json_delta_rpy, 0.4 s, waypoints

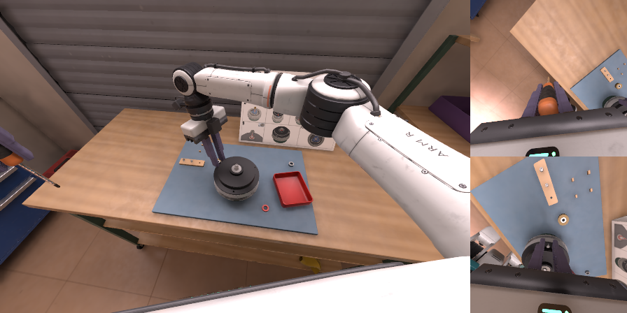R 490 -4 101, -18 -17 -97, 70 -72 0, 20. L 409 401 271, 0 0 -100, 64 -77 0, 29. Base. Head -8 49. Camera 147 -11 510, 65 -9 -75, -14 -99 0

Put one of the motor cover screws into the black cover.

{"right": {"position": {"x": 1.3, "y": 1.3, "z": 19.8}, "rotation": {"roll": 0.0, "pitch": -0.4, "yaw": -0.7}}, "left": {"position": {"x": 0.0, "y": -0.5, "z": 0.4}, "grip": 0.00}, "base": {"forward": -0.5, "left": 0.0, "turn_left": 0.0}, "head": {"pan": 0.2, "tilt": -0.1}}
